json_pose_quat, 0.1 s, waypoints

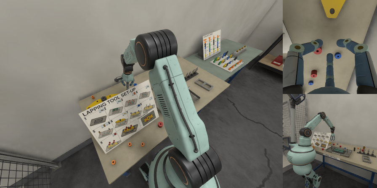R 578 -74 102, 13 5 -99, 86 -50 9, 38, tips 0 -27 147, 23 13 147, -23 14 147. Base. Camera 35 166 694, 53 -37 -77, -57 -82 0
{"arm": {"position": [0.578, -0.074, 0.102], "rotation": [0.013, 0.863, 0.500, 0.070], "gripper": 0.038, "thumb": [0.000, -0.027, 0.147], "index": [0.023, 0.013, 0.147], "middle": [-0.023, 0.014, 0.147]}, "base": [0.000, 0.000, 0.000]}

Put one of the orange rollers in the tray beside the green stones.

{"arm": {"position": [0.627, 0.014, 0.102], "rotation": [0.029, 0.831, 0.547, 0.092], "gripper": 0.037, "index": [0.024, 0.013, 0.147]}}
